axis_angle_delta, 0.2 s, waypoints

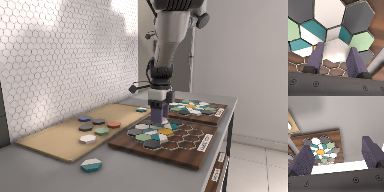R 230 -230 266, 0 0 -100, 0 -100 0, 94. L 36 227 66, 0 0 -100, 3 -100 0, 47. Base. Camera -243 872 309, 46 -86 -23, -88 -47 0

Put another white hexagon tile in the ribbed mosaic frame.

right position: 0.0 0.0 0.0
left position: -4.3 -3.1 -0.3; rotation: 0.05 0.06 -1.00 0.6; gripper: 3.7
base: 0.0 0.0 0.0
